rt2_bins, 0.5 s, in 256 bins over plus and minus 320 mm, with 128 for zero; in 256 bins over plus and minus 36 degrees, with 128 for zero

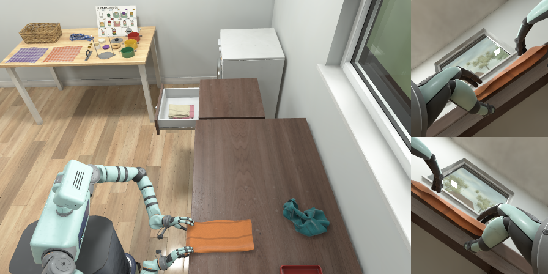R 616 -82 789, 93 21 -30, 31 -2 95, 53, tips 13 6 104, 18 72 105, 3 72 105. L 622 52 789, 90 -31 -30, -31 2 -95, 54, tips 12 -6 105, 18 -73 106, 3 -73 105. Base. Camera 706 -715 2169, 1 72 -70, 100 -5 -3

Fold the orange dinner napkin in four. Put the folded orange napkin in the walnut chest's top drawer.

0 126 128 130 127 117 128 139 128 132 128 128 124 128 128 124 128 126 128 130 127 117 128 129 128 125 128 128 131 128 128 132 128 128 128 128
